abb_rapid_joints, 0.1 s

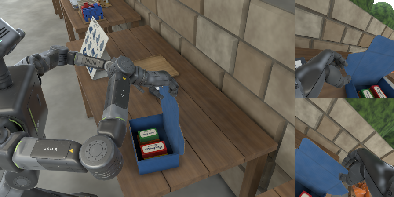R joints 96 25 -74 101 48 -82 63, 562 -18 356, 30 6 -95, 94 17 31, 24, tips 15 27 125, 21 66 126, 4 66 126, -12 67 121, -27 69 110. L joints 30 71 -42 106 108 -10 23, 520 258 192, 28 -83 -48, -96 -20 -21, 28, tips 15 -25 124, 21 -68 125, 4 -69 125, -12 -70 122, -28 -72 109. Torso joints 294. Base. Camera 407 -831 973, 8 79 -61, 99 -15 -6
T_ROB_R: MoveAbsJ [96.4,25.0,-74.1,101.1,47.7,-81.8,63.3], vmax, fine, tool0;
T_ROB_R: g_MoveTo 24.0;
T_ROB_R: Set_thumb [14.7,27.2,124.5];
T_ROB_R: Set_index [20.5,66.4,125.6];
T_ROB_R: Set_middle [3.8,66.0,125.6];
T_ROB_R: Set_ring [-12.3,67.1,121.4];
T_ROB_R: Set_little [-27.4,69.3,109.7];
T_ROB_L: MoveAbsJ [30.4,70.8,-41.8,105.5,108.0,-10.1,22.6], vmax, fine, tool0;
T_ROB_L: g_MoveTo 28.2;
T_ROB_L: Set_thumb [15.1,-25.1,124.1];
T_ROB_L: Set_index [20.8,-67.6,125.0];
T_ROB_L: Set_middle [4.2,-69.1,125.0];
T_ROB_L: Set_ring [-12.1,-70.2,121.9];
T_ROB_L: Set_little [-27.5,-72.0,109.3];
Set_torso [294.3];
Set_base [0.0,0.0,0.0];

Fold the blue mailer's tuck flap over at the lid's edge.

T_ROB_R: MoveAbsJ [98.2,20.5,-74.2,95.4,47.2,-83.7,64.1], vmax, fine, tool0;
T_ROB_R: g_MoveTo 24.2;
T_ROB_R: Set_thumb [14.8,26.9,124.6];
T_ROB_R: Set_index [20.5,65.8,125.3];
T_ROB_R: Set_ring [-12.3,67.2,121.4];
T_ROB_L: MoveAbsJ [38.0,73.6,-52.2,105.1,103.1,-3.0,37.3], vmax, fine, tool0;
T_ROB_L: g_MoveTo 30.7;
T_ROB_L: Set_thumb [15.2,-23.7,124.7];
T_ROB_L: Set_index [20.8,-69.2,125.2];
T_ROB_L: Set_middle [4.2,-68.6,124.6];
T_ROB_L: Set_little [-27.5,-71.8,109.3];
Set_base [0.0,0.1,0.0];
